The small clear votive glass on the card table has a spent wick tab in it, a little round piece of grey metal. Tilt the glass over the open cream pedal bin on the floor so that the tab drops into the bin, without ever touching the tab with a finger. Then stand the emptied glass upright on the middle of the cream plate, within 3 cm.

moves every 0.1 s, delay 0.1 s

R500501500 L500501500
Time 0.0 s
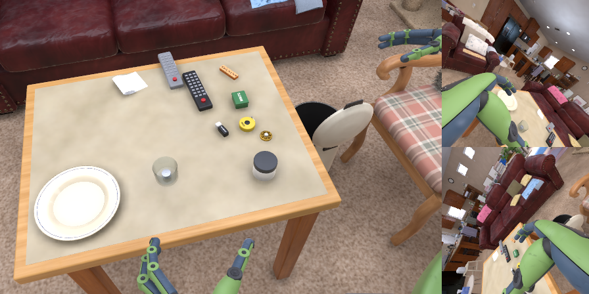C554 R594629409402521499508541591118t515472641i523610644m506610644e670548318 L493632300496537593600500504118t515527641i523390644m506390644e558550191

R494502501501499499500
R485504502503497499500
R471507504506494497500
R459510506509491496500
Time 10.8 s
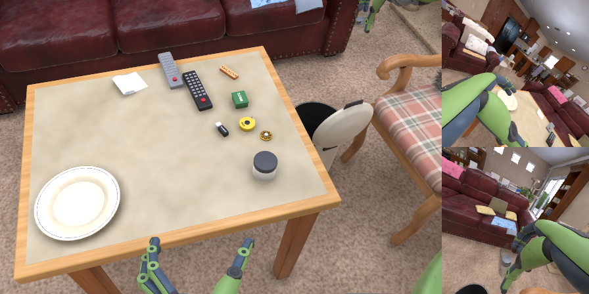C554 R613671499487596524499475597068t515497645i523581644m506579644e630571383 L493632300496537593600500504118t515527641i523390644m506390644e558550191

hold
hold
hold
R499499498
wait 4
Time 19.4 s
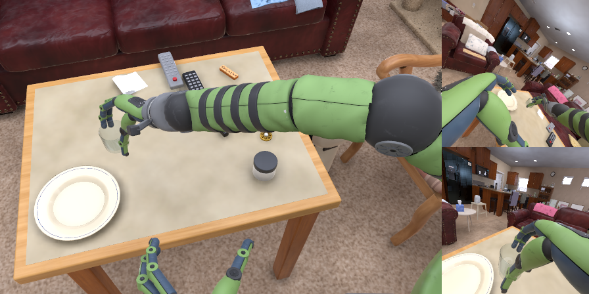C554 R437673382454589498442472576067t515498645i523581644m506579644e558593328 L493632300496537593600500504118t515527641i523390644m506390644e559550191

R452526452500493501500e477548503
R456534457500493501500e476556501
R464541465500494501500
R474545474
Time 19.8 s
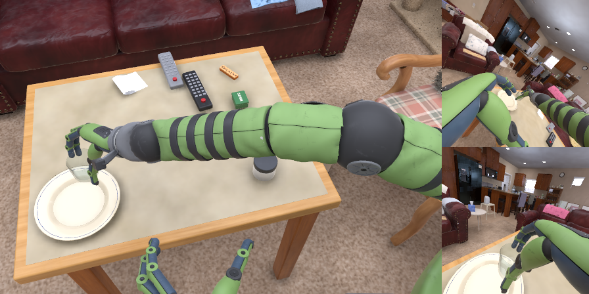C554 R421680366454589495436471572067t515498645i523581644m506579644e551607329 L493632300496537593600500504118t515527641i523390644m506390644e559550191

R485543484500498501500
R492536490
R497523496
hold
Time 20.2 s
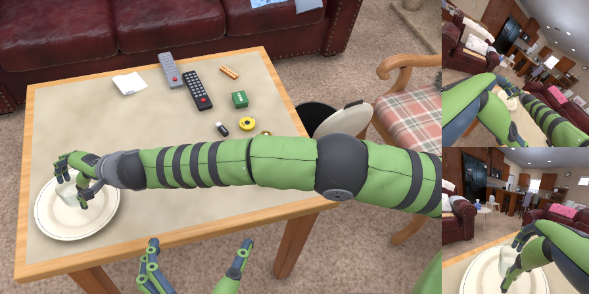C554 R413694359454589493434471569067t515498645i523581644m506579644e546623328 L493632300496537593600500504118t515527641i523390644m506390644e559550191

hold
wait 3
R502500501
hold
hold
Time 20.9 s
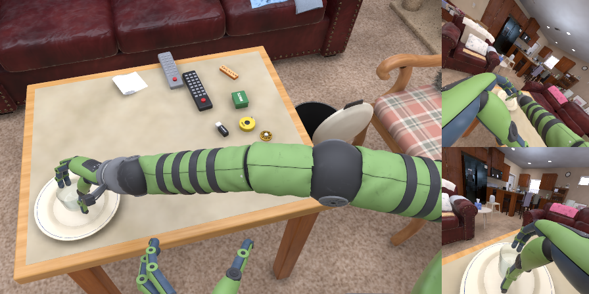C554 R413697358454588493434471569067t515498645i523581644m506579644e546626328 L493632300496537593600500504118t515527641i523390644m506390644e559550191

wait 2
R502502501
R502504501
R502506500
R502507500
R501507500
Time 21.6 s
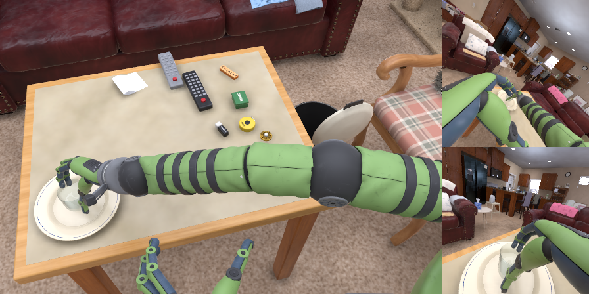C554 R413698359454588493434471569067t515498645i523581644m506579644e545626328 L493632300496537593600500504118t515527641i523390644m506390644e559550191

R501508500
R501507500
R502507500
R502505500
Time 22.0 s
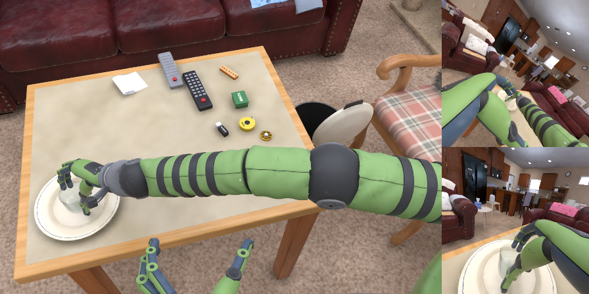C554 R413700359454588493434471569067t515498645i523581644m506579644e545628328 L493632300496537593600500504118t515527641i523390644m506390644e559550191

R502504500
hold
hold
hold
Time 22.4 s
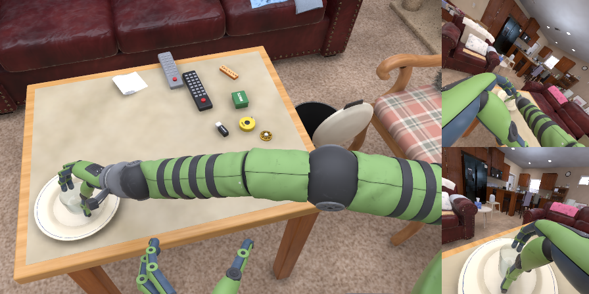C554 R413702359454588493434471569067t515498645i523581644m506579644e545629327 L493632300496537593600500504118t515527641i523390644m506390644e559550191

hold
Rt500506501i499494499m500497499
R501500500t499500500i500500501m500499500
Rt500499500i500501500m500501500
R501499500t500499500i500501500m500502500
R501497500t500499500i500502499m500502500
R501495501t500498500i500503500m500503500
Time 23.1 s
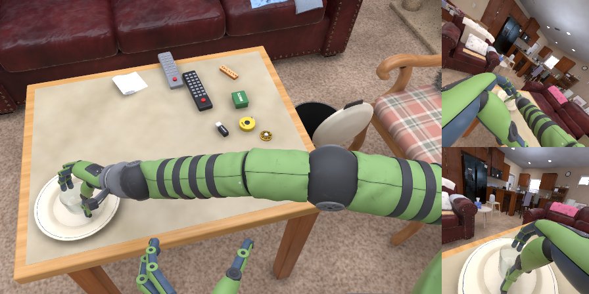C554 R413702359454588493434471569072t515495645i523583644m506581644e545629327 L493632300496537593600500504118t515527641i523390644m506390644e559550191

R502489501t500492500i500510500m500512500
R504481502t500489499i500512500m500514500
R508469502t500493498i500508499m500510499
R513459503t500498499
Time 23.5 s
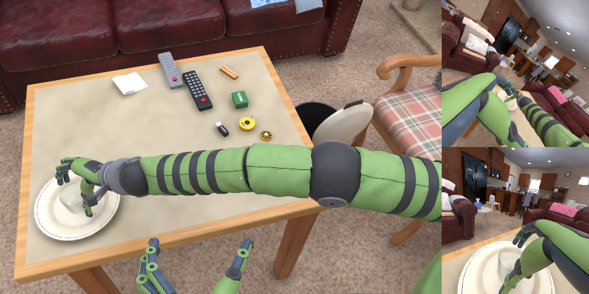C554 R413698359454588493434471569092t515487644i523594644m506594644e545627328 L493632300496537593600500504118t515527641i523390644m506390644e559550191

R521449504t500500502e516443498
R528444505e521436496
R534446505e525435493
R537453505e526441493
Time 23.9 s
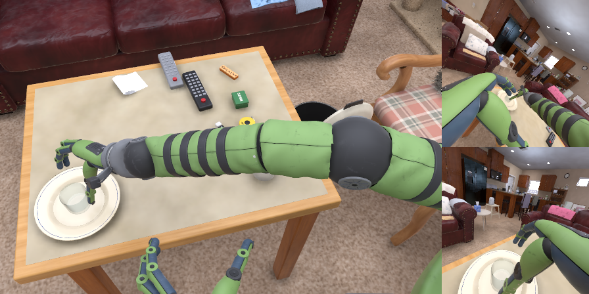C554 R419681360453588493434471569094t515486646i523595643m506595644e549611327 L493632300496537593600500504118t515527641i523390644m506390644e559550191

R534465503e524452494
R528476502e519465495
R518487501e512479498
Re506490501
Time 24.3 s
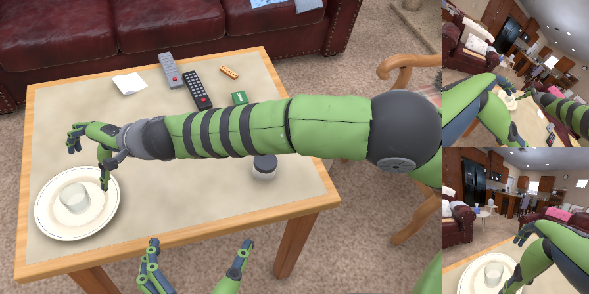C554 R429670361453588493434471569094t515486646i523595643m506595644e557594323 L493632300496537593600500504118t515527641i523390644m506390644e559550191

hold
hold
hold
hold
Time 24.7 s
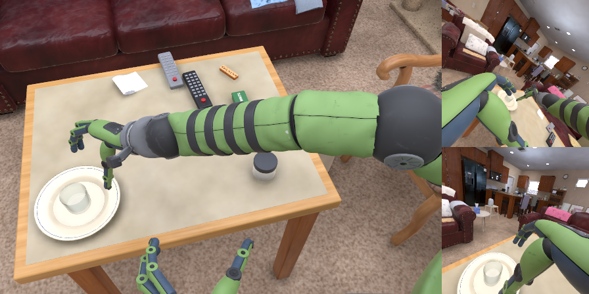C554 R431669361454588493434471569094t515486646i523595643m506595644e559591323 L493632300496537593600500504118t515527641i523390644m506390644e559550191

hold
hold
hold
hold
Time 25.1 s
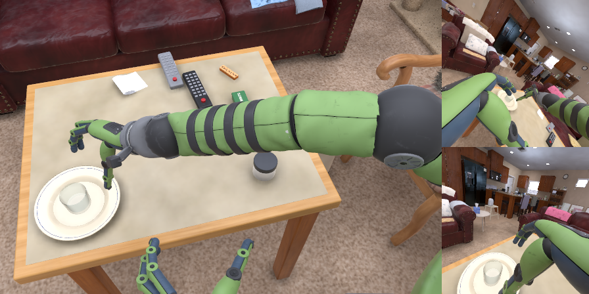C554 R431669361454588493434471569094t515486645i523595643m506595644e559591323 L493632300496537593600500504118t515527641i523390644m506390644e559550191

hold
hold
hold
hold
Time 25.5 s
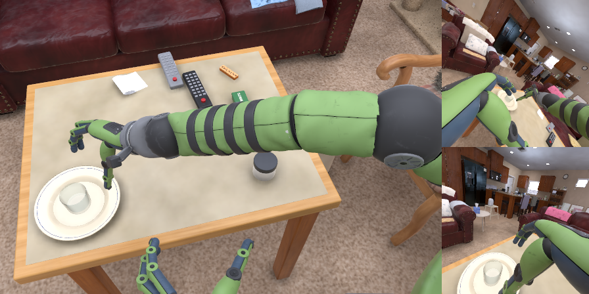C554 R431669361454588493434471569094t515486646i523595643m506595644e559591323 L493632300496537593600500504118t515527641i523390644m506390644e559550191

done
